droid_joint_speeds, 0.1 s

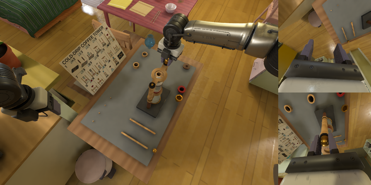R joints 95 39 -108 84 -84 76 -85, 598 -251 332, 0 0 -100, -78 -63 0, 23. L joints 95 56 -92 122 93 -90 69, 435 239 416, 0 0 -100, 3 -100 0, 61. Torso joints 749. Base. Head -15 63. Camera 221 -16 838, 43 -11 -89, -25 -97 0

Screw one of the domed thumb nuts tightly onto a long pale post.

[0.00, 0.00, 0.00, 0.00, 0.01, 0.00, 1.97, 0.84, 0.00, 0.00, 0.00, 0.00, 0.00, 0.00, 0.00, 0.35, 0.000, 0.000, 0.000, 0.00, 0.00, 0.00]
